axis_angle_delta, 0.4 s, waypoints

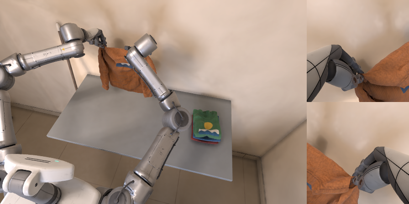R 806 -131 468, 26 11 -96, 96 10 27, 0, tips 19 52 131, 23 63 136, 6 59 135, -11 54 131. L 807 116 468, 26 -11 -96, -96 10 -27, 0, tips 19 -51 132, 25 -64 137, 6 -59 136, -11 -54 132. Base. Camera 2 -356 1104, 60 13 -79, 23 -97 1

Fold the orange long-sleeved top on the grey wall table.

right position: 0.1 0.0 0.0; rotation: -0.02 -0.96 0.27 0.1; thumb: 0.3 2.6 -1.5; index: -0.1 -2.3 -1.0; middle: 0.0 -1.0 -0.5
left position: 0.1 0.0 0.0; rotation: 0.20 -0.94 -0.26 0.1; thumb: 0.3 -2.7 -1.5; index: -0.4 2.6 -1.2; middle: 0.0 1.0 -0.5
base: 0.0 0.0 0.0
